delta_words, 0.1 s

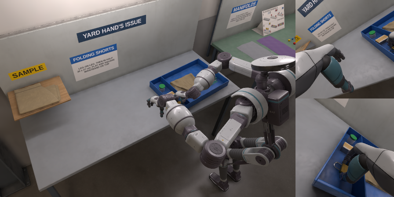R 307 1481 1332, -2 100 2, -57 -3 82, 35, tips 22 29 153, 30 84 154, 6 84 154. L 92 1281 1080, 0 100 1, 61 1 -79, 105, tips 21 5 153, 30 -121 155, 6 -120 155. Base. Camera 2328, 2 73 68, 100 -2 0

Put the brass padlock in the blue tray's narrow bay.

R right 0 tipaway 0 close 15t501512497i500492498m500497500 L right 0 close 1t500500500i500501500m500500500 B500500500
